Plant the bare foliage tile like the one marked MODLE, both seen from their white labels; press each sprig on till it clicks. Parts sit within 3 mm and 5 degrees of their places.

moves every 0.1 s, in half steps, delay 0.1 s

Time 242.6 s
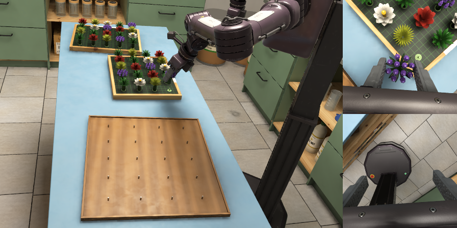C535 R589649628500600500542500591110e627524663 L523670553465591524558500582046e550589463

L520498556500508500500
L513498534500510500500
L508498517
hold
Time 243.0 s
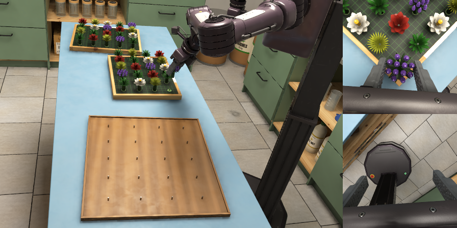C535 R589649628500600500542500591110e627524663 L526670562467591526562500578046e544591470

hold
hold
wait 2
L502500498
hold
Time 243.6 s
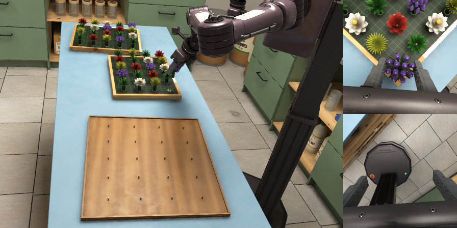C535 R589649628500600500542500591110e627524663 L526670562467591526562500578046e545591470

hold
hold
L498528502
L493556503
